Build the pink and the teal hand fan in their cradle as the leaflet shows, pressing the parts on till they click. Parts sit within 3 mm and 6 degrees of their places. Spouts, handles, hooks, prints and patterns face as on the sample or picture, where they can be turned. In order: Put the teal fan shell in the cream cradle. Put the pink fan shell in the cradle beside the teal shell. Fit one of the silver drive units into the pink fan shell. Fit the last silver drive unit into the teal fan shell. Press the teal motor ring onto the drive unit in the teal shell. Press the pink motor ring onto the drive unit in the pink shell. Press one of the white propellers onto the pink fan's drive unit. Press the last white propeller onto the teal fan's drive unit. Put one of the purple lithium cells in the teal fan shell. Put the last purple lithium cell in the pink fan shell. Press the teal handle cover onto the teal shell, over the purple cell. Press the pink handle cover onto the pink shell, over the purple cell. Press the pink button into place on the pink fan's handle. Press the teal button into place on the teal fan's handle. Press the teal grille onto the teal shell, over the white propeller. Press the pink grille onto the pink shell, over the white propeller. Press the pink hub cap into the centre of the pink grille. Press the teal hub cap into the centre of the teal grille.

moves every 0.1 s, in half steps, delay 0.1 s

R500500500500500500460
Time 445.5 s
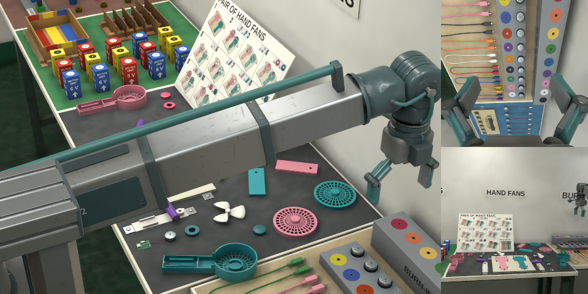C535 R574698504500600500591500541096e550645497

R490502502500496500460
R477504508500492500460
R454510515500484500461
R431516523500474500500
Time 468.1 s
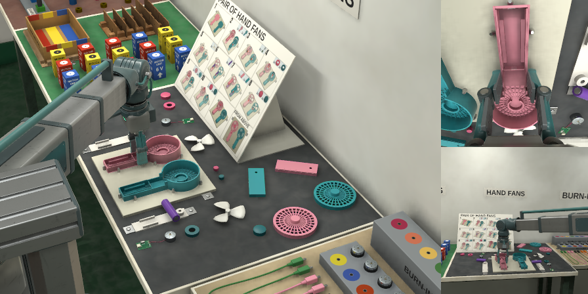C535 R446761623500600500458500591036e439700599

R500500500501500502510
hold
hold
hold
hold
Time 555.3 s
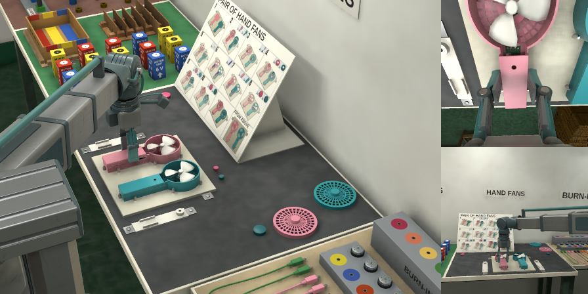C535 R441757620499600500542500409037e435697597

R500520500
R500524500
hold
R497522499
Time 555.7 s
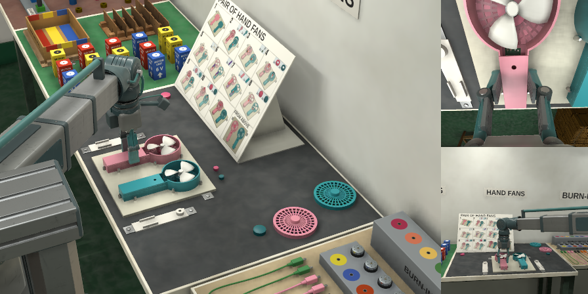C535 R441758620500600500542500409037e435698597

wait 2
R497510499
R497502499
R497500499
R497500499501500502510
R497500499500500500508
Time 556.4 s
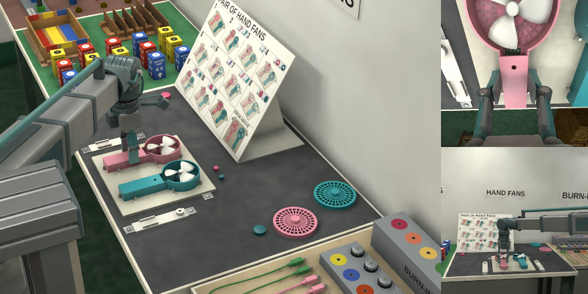C535 R442758620500600500542500409037e435697597

hold
hold
hold
hold
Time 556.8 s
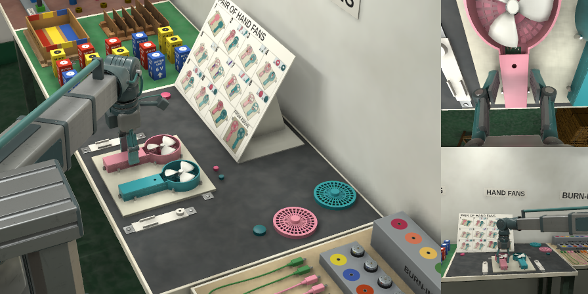C535 R441758620500600500542500409045e435697597

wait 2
R503484501
R508470498
R533458496
R562458491500502500478
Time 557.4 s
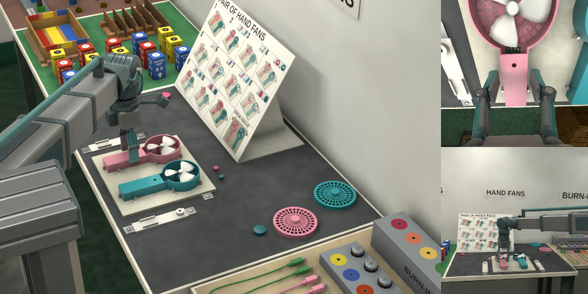C535 R442755620500600500542500409045e436694596

R597472486
R622486484
R638496481
R643500481
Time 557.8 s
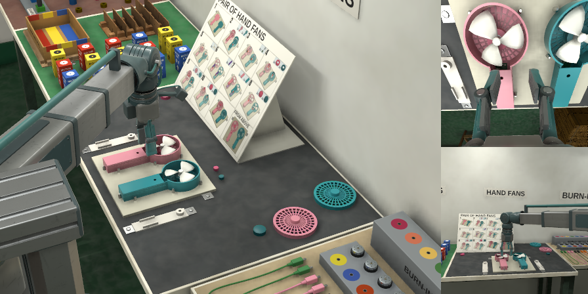C535 R458750618500600500542500409033e453691595

R644500478
R639504478
R623516481
R602530486
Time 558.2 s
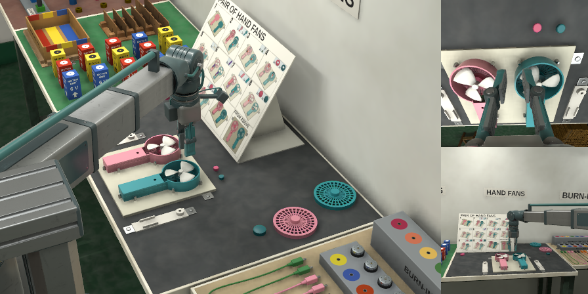C535 R482751614499600500542500409023e473692592

R567538492
R537538494
R514526498
R505514497502502499500
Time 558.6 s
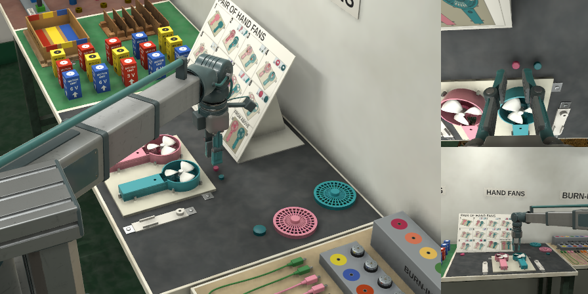C535 R493756613500600500542500409023e481697592

R502504499
hold
hold
R498506501
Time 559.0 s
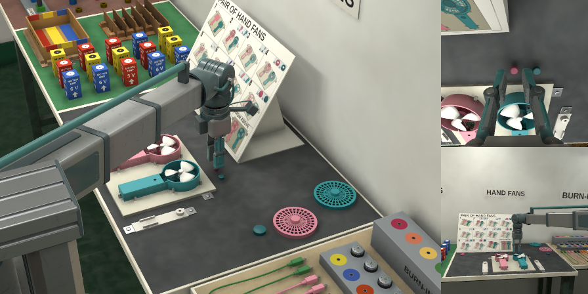C535 R494758613500600500541501409023e481697591

R498514501
R500520500
R500520500
R500516500
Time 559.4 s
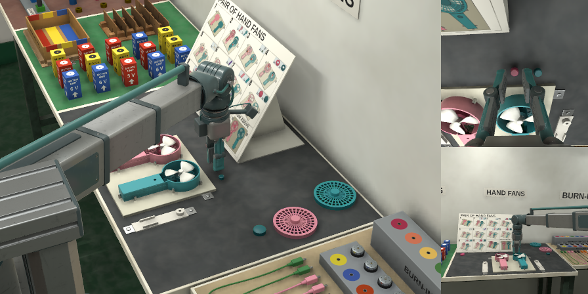C535 R494760613500600500541500409023e481700591

R500512500
R500508500
R500506500
hold
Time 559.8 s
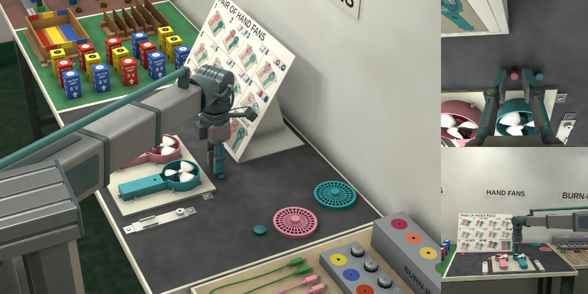C535 R494762613500600500541500409023e481701591

R500502500500500500477
hold
hold
hold
hold
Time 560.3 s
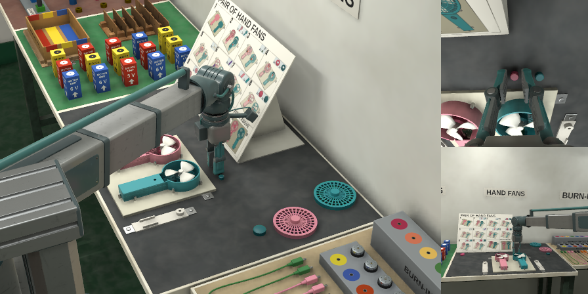C535 R494762613500600500541501409013e481701591

hold
hold
hold
R498482501
R492462502
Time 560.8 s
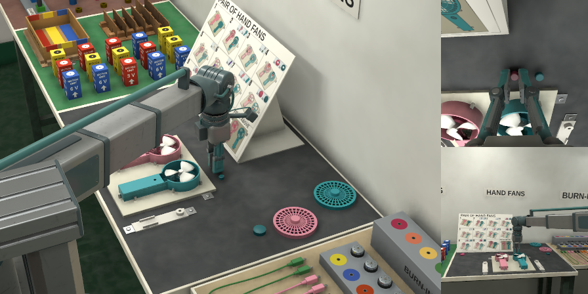C535 R494762613500600500541500409012e481701591

R466442507
R433432513
R393444521
R365466527
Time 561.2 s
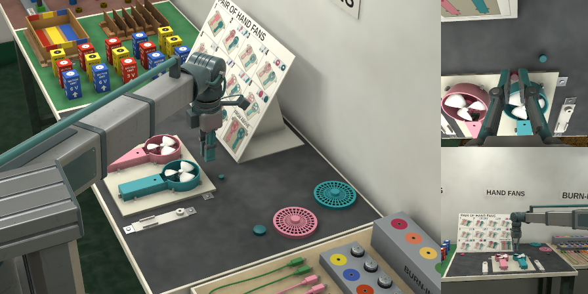C535 R484752615500600500541500409012e472692593

R349486530498500501500
R344496530
R352500528
R370504524
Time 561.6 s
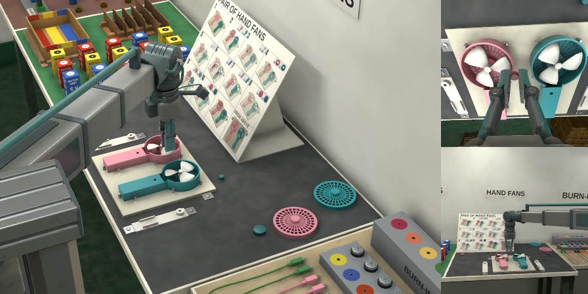C535 R459750620500600500541499409012e450690597

R405512519
R438520513
R468518506
hold
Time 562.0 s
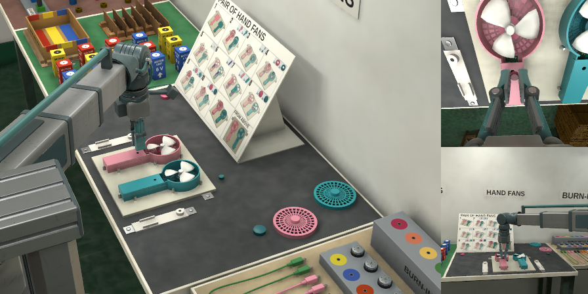C535 R446752622500600500541500409012e439692599

hold
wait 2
R503504501
R503508501502498499500
R503514501
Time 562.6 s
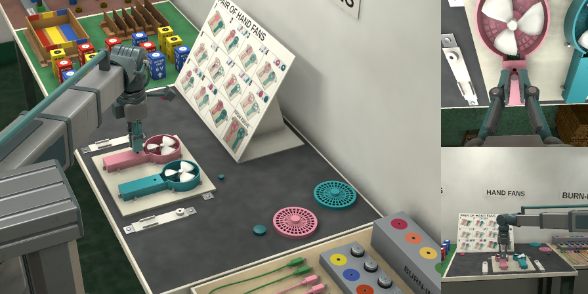C535 R445753622500600500541500409012e439693599

R500516500
R500518500
R500520500
R500520500
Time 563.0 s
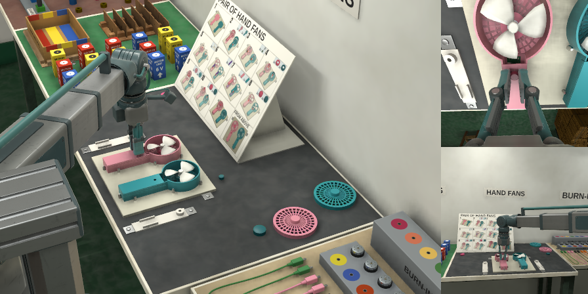C535 R446755622500600501542500409012e439695598

R500522500
R500524500
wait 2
R500512500
R500502500
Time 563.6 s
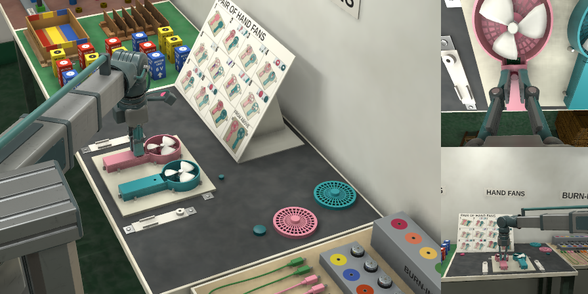C535 R446756622500600501542501409012e439696598

R500500500
R500498500498500501510
R500500500500500500508
hold
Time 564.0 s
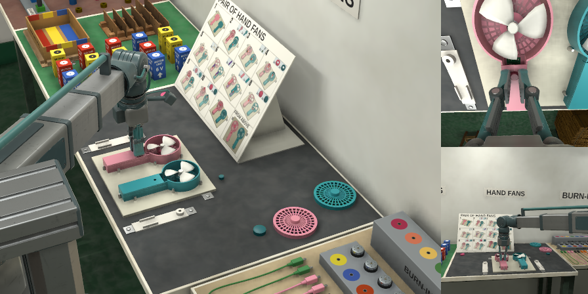C535 R446756622500600500542500409012e439695598

hold
hold
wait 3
R502484499
R507472497
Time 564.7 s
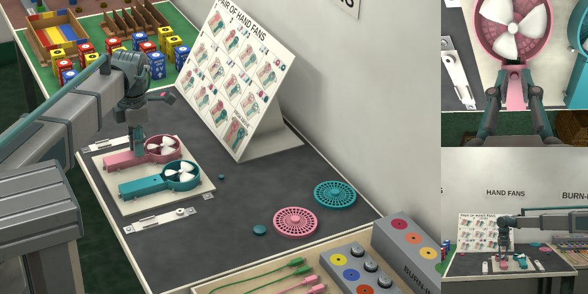C535 R446756622500600501542501409020e439695598

R536466488
R566474476498500501503
R601484465
R621494458
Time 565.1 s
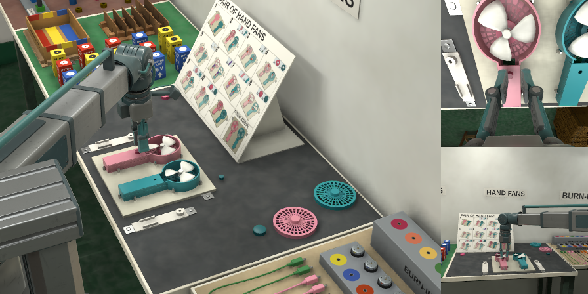C535 R452751620500600500542500409021e447691596

R634498452
R639500452
R639500452499502498500
R634504452
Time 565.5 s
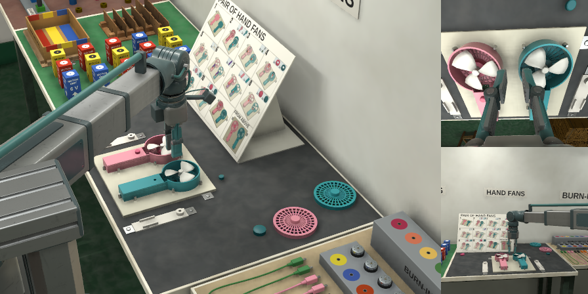C535 R475750612499600500542500409023e467691589

R619518457
R598532464
R564540477
R534538489
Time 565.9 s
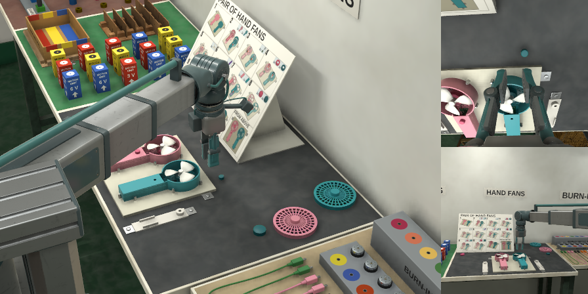C535 R494753605500600500541500409023e482694584

R514526496
hold
hold
R500500500
